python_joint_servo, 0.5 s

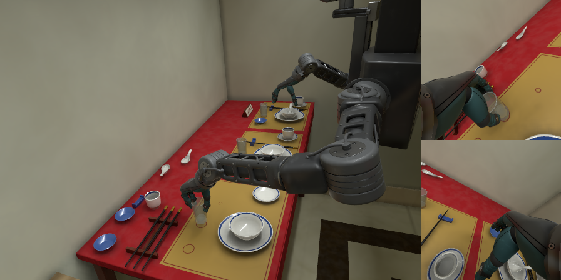R joints 36 52 -29 133 42 -97 50, 470 -222 937, 0 0 -100, 100 0 0, 96, tips 15 -12 123, 21 106 124, 4 106 125, -13 107 122. L joints 86 107 -102 113 77 -39 13, 420 542 837, 0 -1 -100, -100 -2 0, 39, tips 15 -18 124, 24 -72 125, 6 -72 125, -10 -42 56. Torso joints 253. Base. Camera -118 1066 1435, 59 -68 -44, -79 -61 -11
right.servo_j([0.620, 0.900, -0.513, 2.326, 0.741, -1.701, 0.871])
right.gripper.move(0.096)
right.move_thumb(0.015, -0.012, 0.123)
right.move_index(0.021, 0.106, 0.124)
right.move_middle(0.004, 0.106, 0.125)
right.move_ring(-0.013, 0.107, 0.122)
left.servo_j([1.507, 1.863, -1.782, 1.977, 1.352, -0.678, 0.218])
left.gripper.move(0.039)
left.move_thumb(0.015, -0.018, 0.124)
left.move_index(0.024, -0.072, 0.125)
left.move_middle(0.006, -0.072, 0.125)
left.move_ring(-0.010, -0.042, 0.056)
torso.move(0.253)
base.move(0.000, 0.000, 0.000)

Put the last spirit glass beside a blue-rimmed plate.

left.servo_j([1.488, 1.850, -1.804, 1.967, 1.322, -0.640, 0.240])
left.gripper.move(0.024)
left.move_thumb(0.016, -0.027, 0.123)
left.move_index(0.023, -0.067, 0.124)
left.move_middle(0.006, -0.068, 0.124)
